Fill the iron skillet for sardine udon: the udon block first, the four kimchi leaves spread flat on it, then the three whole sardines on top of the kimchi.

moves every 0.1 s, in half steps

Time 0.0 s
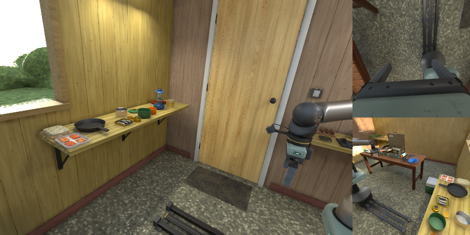C519 R605593381500600500551500586110e692538407

hold
R500496500
R500488500e500488500
R500478500e500474500
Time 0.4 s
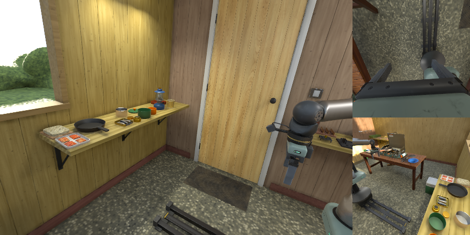C519 R605591381500600500551500586110e691538407

R500468500e500464500
R500458500e500460500
R500448500e500458500
R500450500e500458500
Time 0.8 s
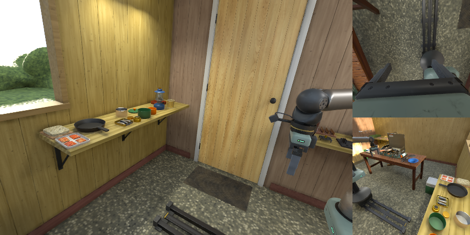C519 R605581381500600500551500586110e692529407

R500456500e500458500
R500458500e500458500
R500458500e500458500
R500458500e500458500
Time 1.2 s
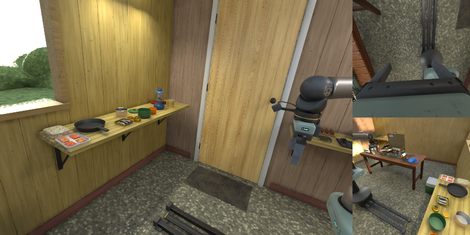C519 R605571381500600500551500586110e691520407

R500458500e500458500
R500458500e500458500
R500458500e500458500
R500460500e500458500
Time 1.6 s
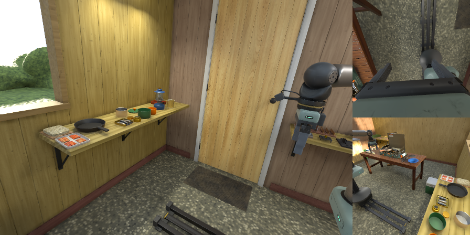C519 R605562381500600500551500586110e691510407

R500462500e500458500
R500462500e500458500
R500458500e500458500
R500458500e500458500
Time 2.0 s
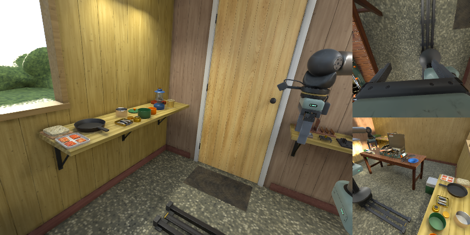C519 R605553381500600500551500586110e691501407

R500460500e500458500
R500466500e500458500
R500478500e500466500
R500490500e500482500
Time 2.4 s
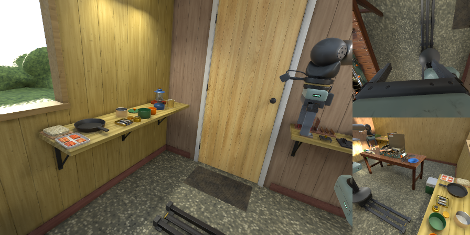C519 R605547381500600500551500586110e691492407

hold
hold
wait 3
B502500500
B505500500
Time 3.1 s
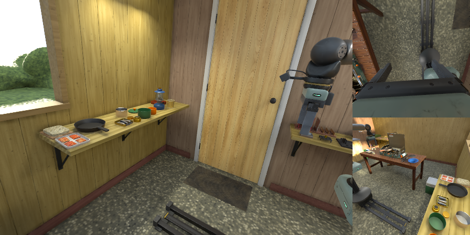C519 R605547381500600500551500586110e691492407

B510500500
B516500500
B522500500
B526500500
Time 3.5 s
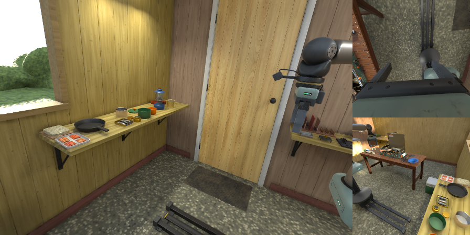C519 R599547384500600500551500586110e686492411

B530500500
B535500500
B540500500
B544500500
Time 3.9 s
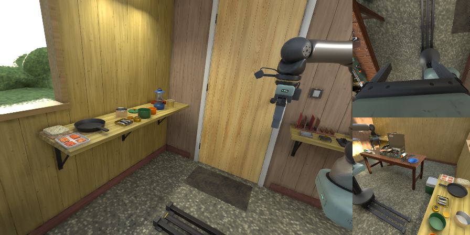C519 R586547392500600500551500586110e673492418

B547500500
B551500500
B555500500
B558500499
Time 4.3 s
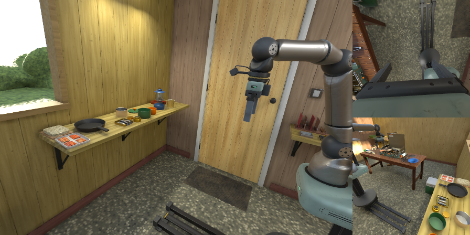C519 R567547403500600500551500586110e654492430

B561500499
B564500500
B567500500
B569500500
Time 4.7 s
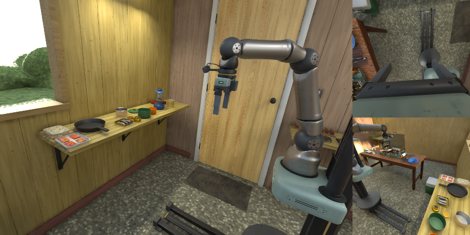C519 R543547418500600500551500586110e629492444

B570500500
B571500500
B572500500
B573500500
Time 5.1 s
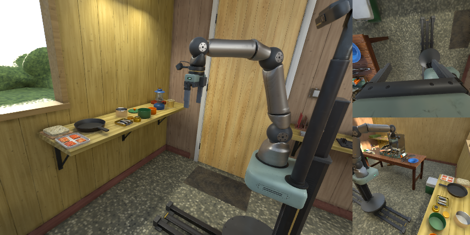C519 R516547434500600500551500586110e602492461

B574500500
B574500500
B573500499
B573500499
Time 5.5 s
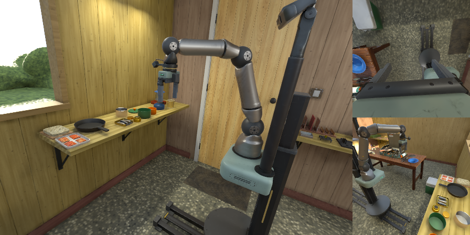C519 R488547451500600500551500586110e575492477

B572500500
B570500500
B568500500
B567500500
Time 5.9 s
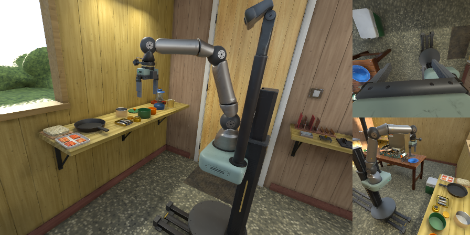C519 R461547468500600500552500586110e548492494

B565500500
B562500500
B558500500
B555500500
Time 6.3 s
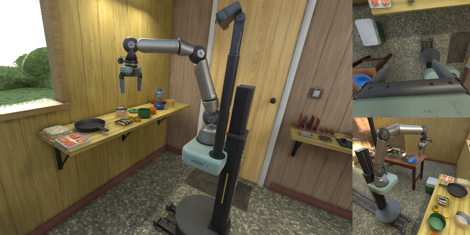C519 R438547482500600500552500586110e524492508

B552500500
B548501500
B544501499
B540499499
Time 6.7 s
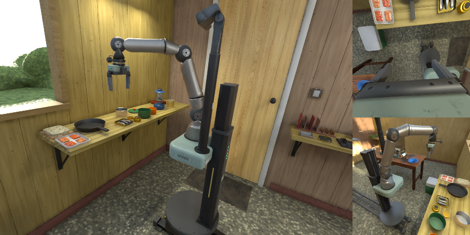C519 R419547493500600500552500586110e506492519

B536499500
B531501500
R500500498 B526501500
B521500500
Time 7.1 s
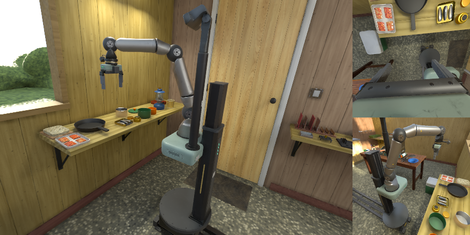C519 R407547500500600500552500586110e494492526

B511500500
hold
hold
hold
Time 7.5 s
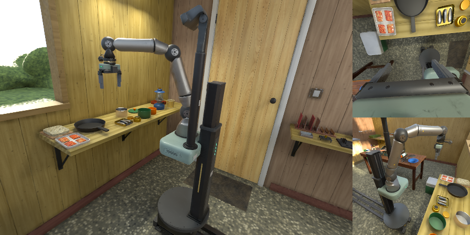C519 R405547502500600500552500586110e491492527

hold
hold
R488512501500500502500
R471528501503500505500
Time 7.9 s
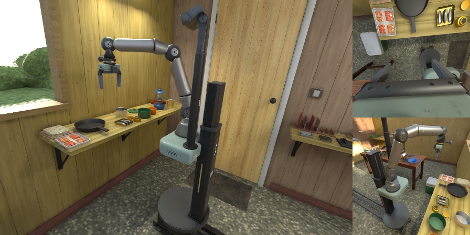C519 R404548502499600500552500586110e491492528

R449550504507500511500
R433566503509500514500
R425576503510500516500
R420578502510500518500
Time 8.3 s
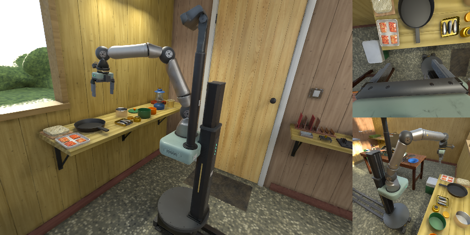C519 R390561502490599506552500586110e482496527

R421576504510500518500
R421576504510498518500
R421576504510498518500
R423576504510500518500
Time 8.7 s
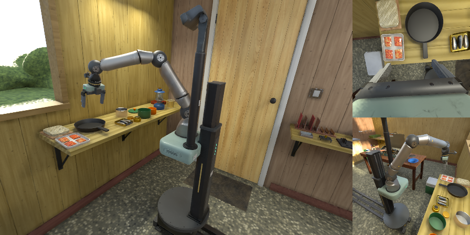C519 R373578503477596514551500586110e469503525

R423576504510500518500
R427570503508500517500
R443554503507500513500
R464534502504500509500
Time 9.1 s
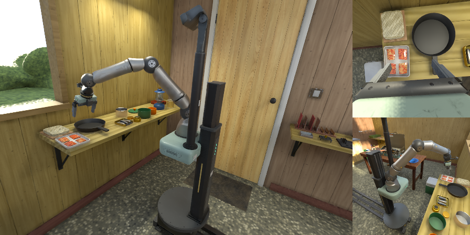C519 R358593504467592520551500586110e459512521

R484516500
R494504499
hold
hold
hold
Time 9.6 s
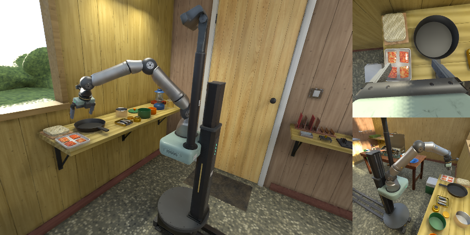C519 R355595504465592520551500586110e457513521

R484508502503500505500
R462518503507500511500
R433532503510500516500
R411540506513500522500
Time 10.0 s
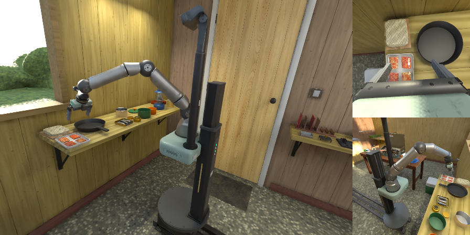C519 R347598504459588524551500586110e453518518

R399546507516498525500
R397546506517498527500
R397546506515500527500
R402544504514500525500
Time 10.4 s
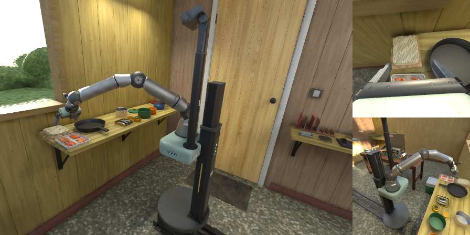C519 R325609506444575534551500586110e441536509

R425534505513500520500
R451520503508498515500
R476508502
hold
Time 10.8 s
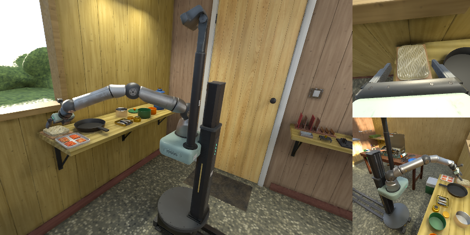C519 R314614506436567537551500586110e436550506

hold
R500498500
hold
hold
R493508506500500498500
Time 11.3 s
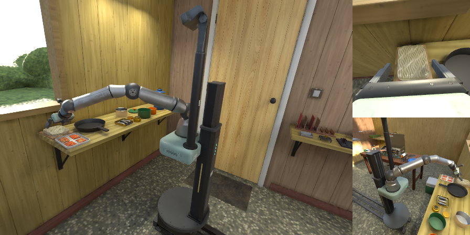C519 R313614506436567537550500586110e436550506

R484518512
R475530518499498496500
R473536517497496495500
R479538515
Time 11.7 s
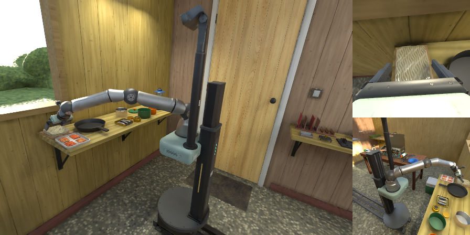C519 R309619509437569536549500587110e432561508

R488534509500500498497
R491526506
R493522506
R497514503500500500497
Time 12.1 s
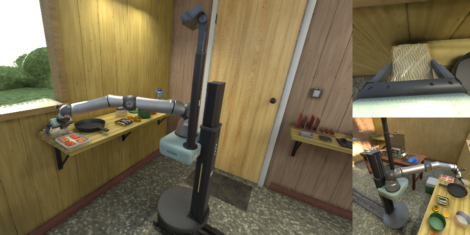C519 R307626511438570535549500587107e430570509

hold
R500502500500500500497
hold
R500502500500500500497
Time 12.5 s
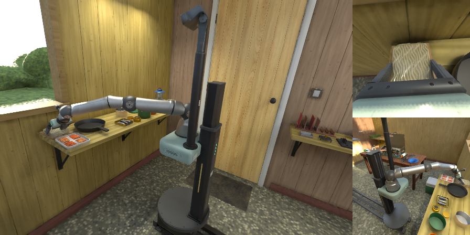C519 R306626511438570535549500587102e430571509

hold
R500502500500500500497
hold
R500502500500500500497
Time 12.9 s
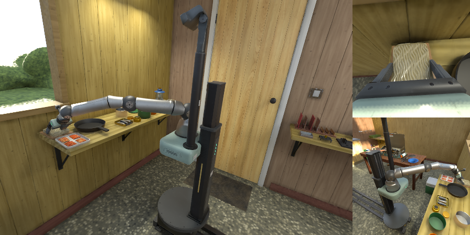C519 R306626511438570535549500587098e430571509

hold
hold
R500496500500500500497
R502488500
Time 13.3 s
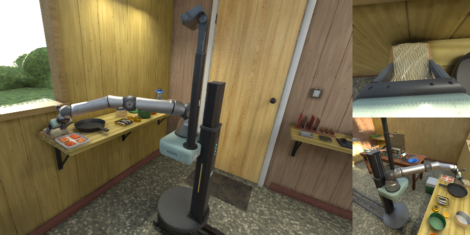C519 R307626511438570536549499587095e430570509

R505468497
R512450497500500500497
R529450508500494500500e520398522
R542460523500488500500
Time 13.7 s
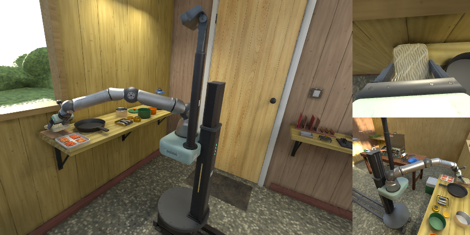C519 R311617512437570534547499589094e433557511

R557474540498480500500
R567492550500474500500
R574500561500472498500
R576502560500474498497
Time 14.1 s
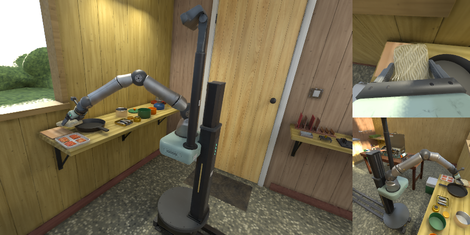C519 R325615524431570521529500596093e443532520

R576502560500474498500
R577502558500472498500
R574502561500474500500
R571502555500474500500
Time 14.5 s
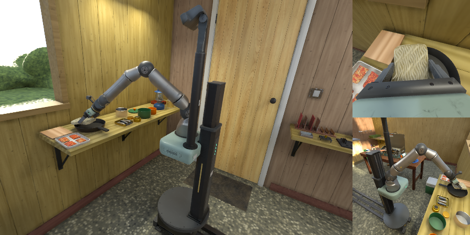C519 R342615537429570507509500600092e452518524

R557502540500480500500e524476507
R539502534500488500500e514486507
R520500514500492500500e507494504
R506498507e503498503
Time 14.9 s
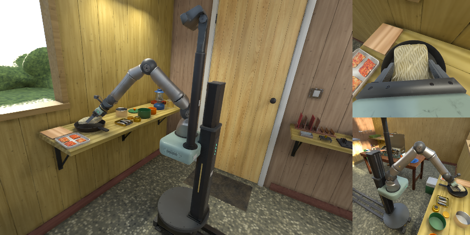C519 R349615543428570500500500600092e456514525

Re500500502
hold
hold
R500510500
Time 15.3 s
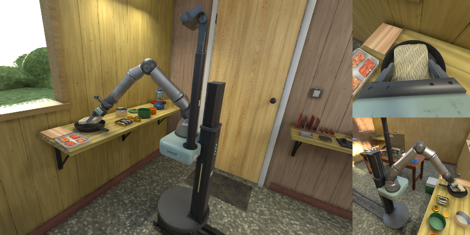C519 R349616543428570500500500600092e456514525

R500522500
R500532500
R500538500
R500532500
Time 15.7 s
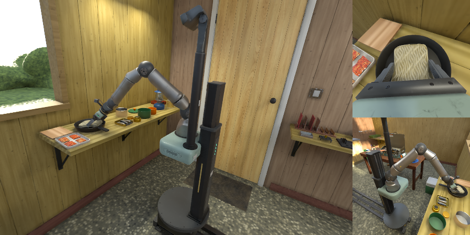C519 R349623543429570500500500600092e453518522

R500524500
R500518500
R500518500500500500518
R500510500
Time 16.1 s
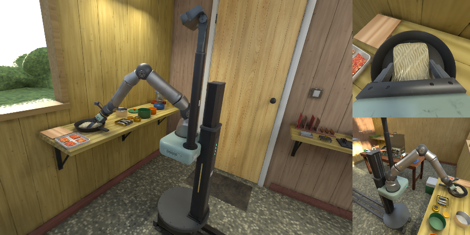C519 R349627543428570500500500600108e450521520

hold
hold
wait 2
R508486500
R514468497e521474501
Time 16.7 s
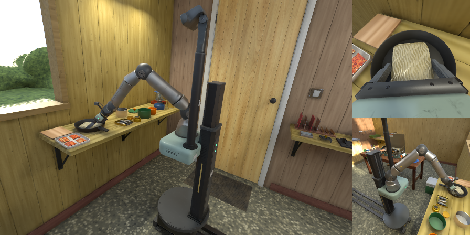C519 R349626543428570500500500600110e451521520

R523446484e537458500
R526442471500500498500e548450503
R522464472498504492500e536464520
R510490481497506488500e519482537
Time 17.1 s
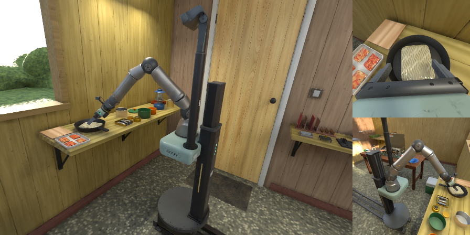C519 R354616538430572500501501600110e459512522

R501502487498508490500e506494554
R501508487498508490500e503502583
R503502487498508490500e507508607
R505490476495510487460e507512601
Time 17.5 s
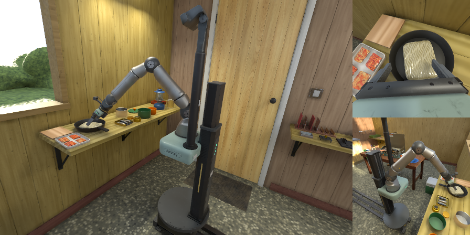C519 R355617535436577503507502600110e460512538

R503488452492516481460e496518563
R506498431490518474460
R509504424491520471477
R509504426491520471500
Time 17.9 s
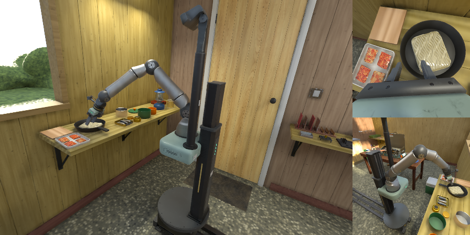C519 R356616523451587506522505597051e457516545

R509504426491520471500
R510504428489520472500
R509502426489520472500
R508502430491520471500
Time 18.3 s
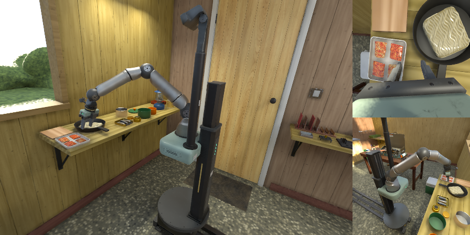C519 R359616507472596505538506593051e450523539

R508502437492520473500
R508502447492520473500
R507504459492520473500
R504506464493516479500
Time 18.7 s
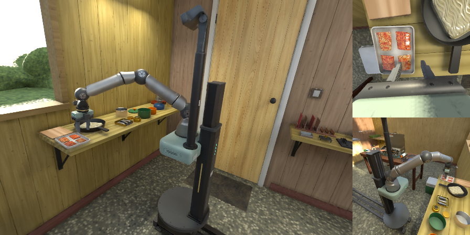C519 R360617495494600502552502585051e442533532

R502508463497510486500
R500512465
R496522474e487524489
R495518487e491518498
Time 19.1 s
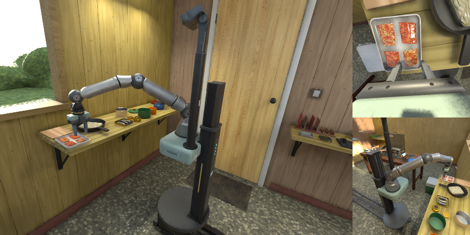C519 R360620487500600501556500583051e439539527

R495510497e496508499
hold
R500500500
hold
hold
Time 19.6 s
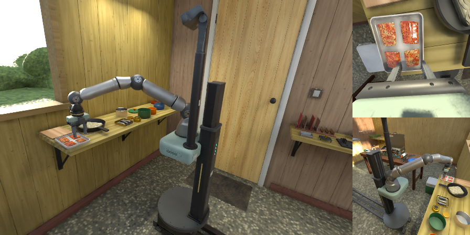C519 R360621487500600501556500583051e438540527

R496520501
R492540500
R494542499
R498530499
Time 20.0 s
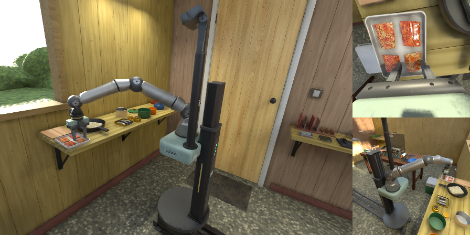C519 R359627487500600501556500583051e436543526

R497516495
R496506491
R499494496
R501490504
